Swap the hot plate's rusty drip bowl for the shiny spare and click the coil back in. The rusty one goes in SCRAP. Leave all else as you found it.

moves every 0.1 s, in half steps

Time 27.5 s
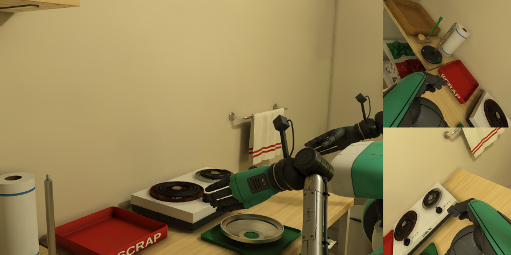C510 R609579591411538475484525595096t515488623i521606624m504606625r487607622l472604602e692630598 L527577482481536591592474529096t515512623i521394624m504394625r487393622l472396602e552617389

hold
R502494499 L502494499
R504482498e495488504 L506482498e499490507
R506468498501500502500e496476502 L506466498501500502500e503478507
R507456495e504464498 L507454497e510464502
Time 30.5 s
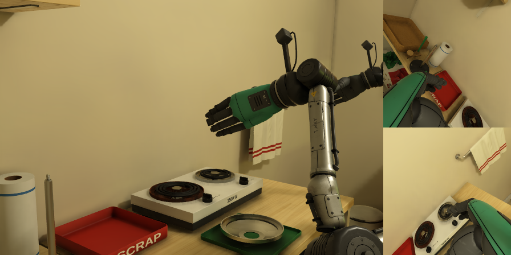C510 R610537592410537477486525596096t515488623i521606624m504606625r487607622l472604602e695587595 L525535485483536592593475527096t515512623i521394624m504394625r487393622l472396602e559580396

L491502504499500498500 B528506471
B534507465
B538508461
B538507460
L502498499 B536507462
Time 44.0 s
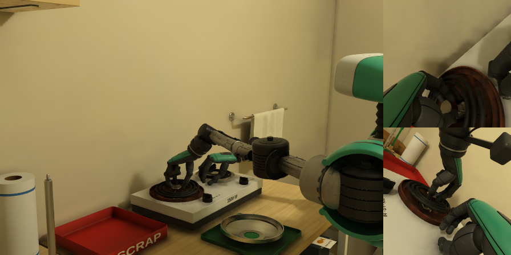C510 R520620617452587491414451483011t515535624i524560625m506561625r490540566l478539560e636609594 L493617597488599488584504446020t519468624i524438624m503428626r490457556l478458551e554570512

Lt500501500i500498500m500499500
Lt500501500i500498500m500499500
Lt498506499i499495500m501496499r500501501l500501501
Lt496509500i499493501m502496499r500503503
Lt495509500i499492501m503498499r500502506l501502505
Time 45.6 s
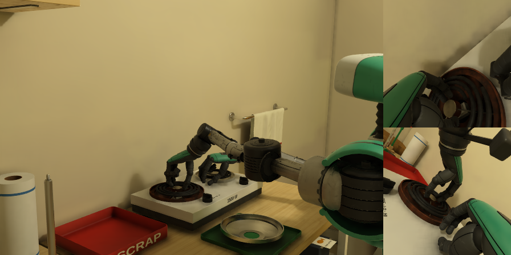C510 R520620617452587491414451483011t515535624i524560625m506561625r490540566l478539560e636609594 L492616597488599491583505444033t515478624i523429625m507430626r490460566l478460560e547570507

L495496498509506496500m499500500
L495494498509506496500m500499500
L495494498509504496500
Rt502471503 L496494500509504496500
L496496500509506496500
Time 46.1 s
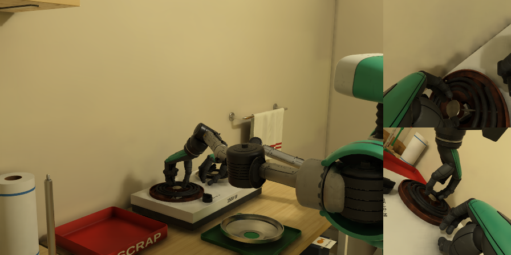C510 R520620617452587491414451483011t515535624i524560625m506561625r490540566l478539560e636609594 L492614596491600500580507441033t515478624i523429625m506429625r490460566l478460560e536572499

L495496498507506497500
L495496498507504497500
hold
R503528501 L497500503501502497500
L500502504
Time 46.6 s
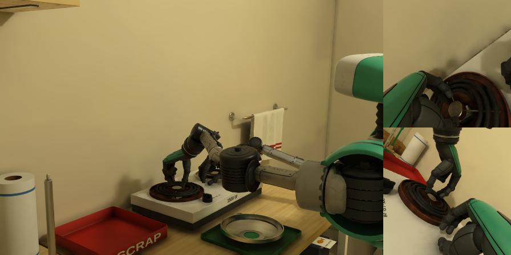C510 R520620617452587491414451483011t515534624i524560625m506561625r490540566l478539560e636609594 L491613596493600506579509439033t515478624i523429625m506429625r490460566l478460560e532572495

Rt503472502
hold
hold
hold
L497504503
hold
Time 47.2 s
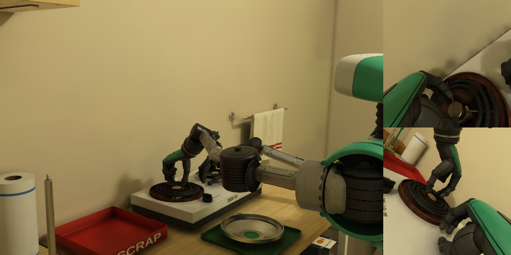C510 R520620617452587491414451483011t515535623i524560625m506561625r490540566l478539560e636609594 L491613596494600505578508438033t515478624i523429625m506429625r490460566l478460560e533572495

hold
hold
Rt502472504 L503508501
L504514498501498502500
L502518499
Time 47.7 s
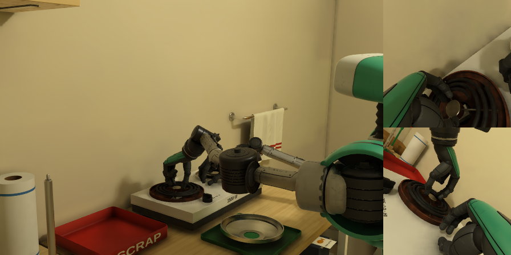C510 R520620617452587491414451483011t515535623i524560625m506561625r490540566l478539560e636609594 L491615596493600506579509439033t515478624i523429625m506429625r490460566l478460560e532573495

Rt502473503 L499518503
Rt502473503 L499518503
L499518503
hold
L499506503
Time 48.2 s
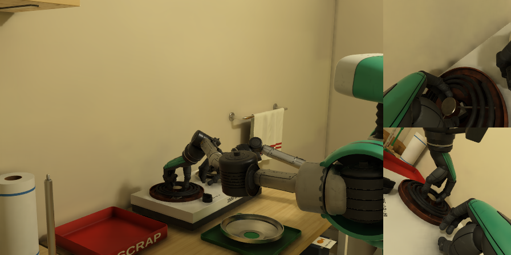C510 R520620617452587491414451483011t515535623i524560625m506561625r490540566l478539560e636609594 L491619596493600506579509439034t515478624i523429625m506429625r490460566l478460560e532575494

hold
Rt501473503
Lt500497500i500502500m500503500
Lt500495500i500504500m500505500
Li500505500m500501500
Lt499495500i500499500
Lt500493498i500503499m500505498r500500499l501500499
Lt501486496i499507498m499509497r500500497l501500497
